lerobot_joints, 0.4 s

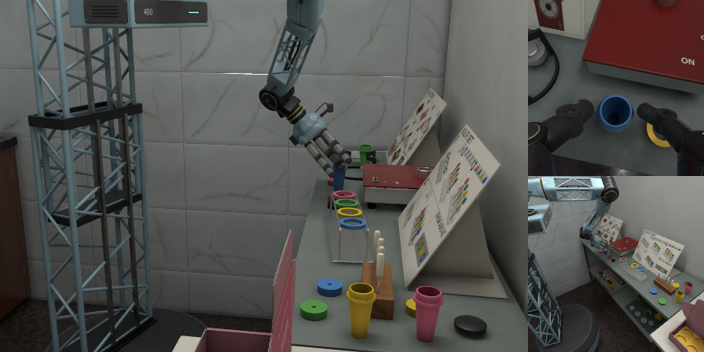R joints -2 90 37 119 14 -69 42, 540 367 98, 61 28 -74, 44 -90 3, 52, tips 0 -39 176, 30 124 157, 0 36 178, -30 124 157. Torso joints 837. Camera 1111 -1269 527, -43 86 -27, 89 45 0
{"j1.pos": -1.8, "j2.pos": 89.7, "j3.pos": 36.5, "j4.pos": 118.6, "j5.pos": 14.2, "j6.pos": -68.6, "j7.pos": 42.0, "grip.pos": 34, "thumb_x.pos": 0.0, "thumb_y.pos": -39.1, "thumb_z.pos": 175.6, "index_x.pos": 30.3, "index_y.pos": 124.2, "index_z.pos": 157.5, "middle_x.pos": 0.0, "middle_y.pos": 36.1, "middle_z.pos": 178.0, "ring_x.pos": -30.3, "ring_y.pos": 124.2, "ring_z.pos": 157.5, "t1.pos": 837.5}

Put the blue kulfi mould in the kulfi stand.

{"j1.pos": -1.8, "j2.pos": 89.8, "j3.pos": 36.5, "j4.pos": 118.5, "j5.pos": 14.2, "j6.pos": -68.6, "j7.pos": 42.0, "grip.pos": 28, "thumb_x.pos": 0.0, "thumb_y.pos": -35.0, "thumb_z.pos": 175.5, "index_x.pos": 30.3, "index_y.pos": 125.6, "index_z.pos": 156.8, "middle_x.pos": 0.0, "middle_y.pos": 31.1, "middle_z.pos": 178.0, "ring_x.pos": -30.3, "ring_y.pos": 125.6, "ring_z.pos": 156.8, "t1.pos": 837.5}
